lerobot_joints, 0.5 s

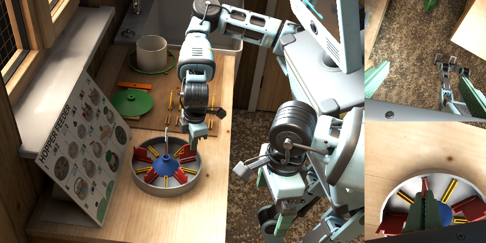R joints 123 28 -115 112 94 -68 70, 420 -105 91, 0 1 -100, -19 98 1, 3. L joints 17 126 26 110 131 -94 31, 359 376 398, 0 0 -100, 0 -100 0, 110. Torso joints 458. Base. Camera 633 862 1082, -13 -73 -67, -99 15 4
{"right_j1.pos": 122.5, "right_j2.pos": 28.2, "right_j3.pos": -114.6, "right_j4.pos": 112.4, "right_j5.pos": 93.7, "right_j6.pos": -68.4, "right_j7.pos": 70.2, "right_grip.pos": 3, "left_j1.pos": 16.9, "left_j2.pos": 126.3, "left_j3.pos": 25.6, "left_j4.pos": 109.5, "left_j5.pos": 131.1, "left_j6.pos": -94.5, "left_j7.pos": 30.9, "left_grip.pos": 100, "t1.pos": 457.7, "forward.pos": 0.0, "left.pos": 0.0, "turn_left.pos": 0.0}

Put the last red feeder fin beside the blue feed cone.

{"right_j1.pos": 121.9, "right_j2.pos": 28.1, "right_j3.pos": -115.3, "right_j4.pos": 113.6, "right_j5.pos": 92.2, "right_j6.pos": -68.0, "right_j7.pos": 72.3, "right_grip.pos": 0, "left_j1.pos": 16.9, "left_j2.pos": 126.4, "left_j3.pos": 25.6, "left_j4.pos": 109.5, "left_j5.pos": 131.1, "left_j6.pos": -94.5, "left_j7.pos": 30.9, "left_grip.pos": 100, "t1.pos": 457.7, "forward.pos": 0.0, "left.pos": 0.0, "turn_left.pos": 0.0}
